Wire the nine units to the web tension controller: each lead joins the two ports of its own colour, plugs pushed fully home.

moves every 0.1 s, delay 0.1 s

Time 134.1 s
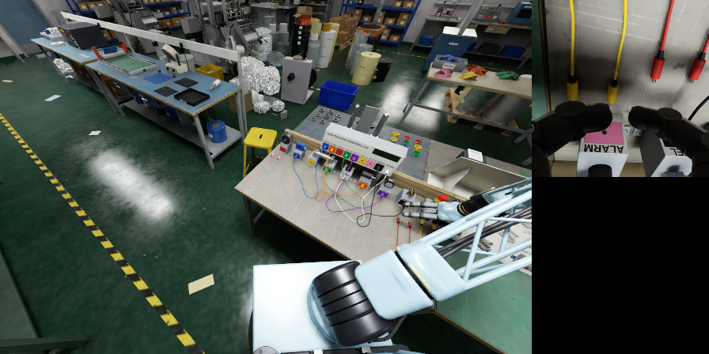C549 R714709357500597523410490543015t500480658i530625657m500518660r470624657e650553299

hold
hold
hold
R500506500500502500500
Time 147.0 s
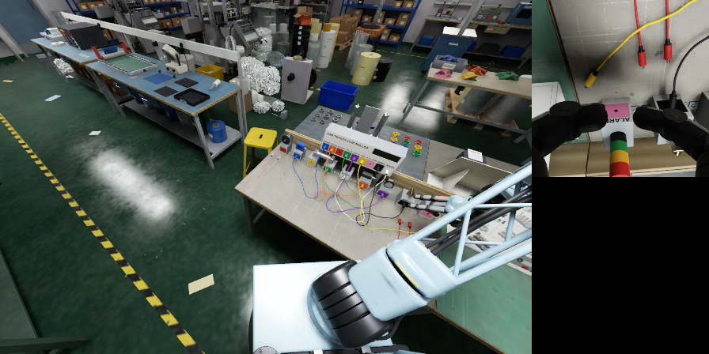C549 R710689349508598520425493566023t500476657i530624658m500522660r470624658e634536300

R522542507
R513536513500500499500
R508527512
R504514507
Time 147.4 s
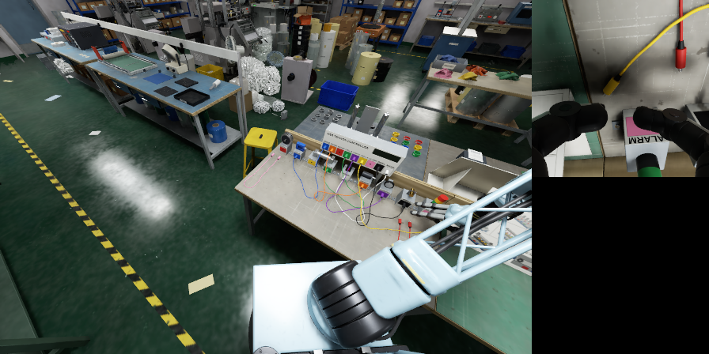C549 R721706350509598519426494567023t500476657i530624658m500522660r470624658e647551304

hold
hold
hold
hold
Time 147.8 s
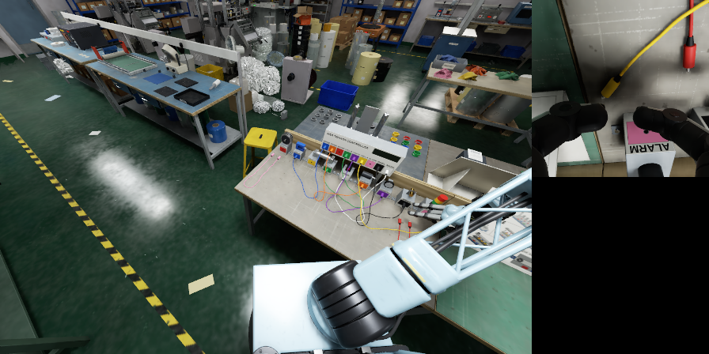C549 R722709351510598519426495567023t500476657i530624658m500522660r470624658e648552305

hold
R498504500500503500500t500502500m500497500
R497510499500506500500t500501500m500497499e499504510
R496519499500510500500m500499500
R497524498500512500500m500499499
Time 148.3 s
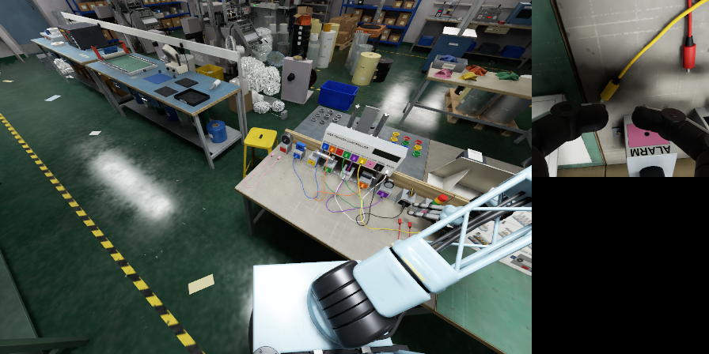C549 R721711351511598518429495570021t500477657i530624658m500520660r470624658e648553306

R497527499500509500500t500503499i500498501m500495498r500499501
R499526499t500499500i500501499m500500501r500501499
R499520500t500502499i500500499m500497499r500499500
R500514500t500500501i500503497m500502502r500501499
